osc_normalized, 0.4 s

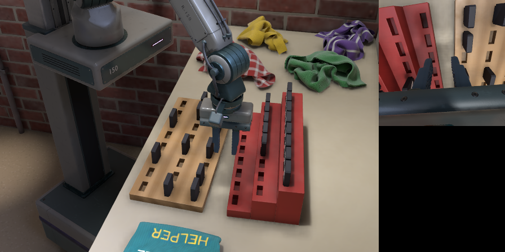R 602 -149 132, 0 0 -100, -92 -39 0, 30. Base. Camera 1021 -840 821, -48 63 -61, 81 59 -3

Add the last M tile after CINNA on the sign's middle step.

[-0.170, -0.398, -0.183, 0.002, -0.002, -0.033, 0.45, 0.000, 0.000, 0.000]
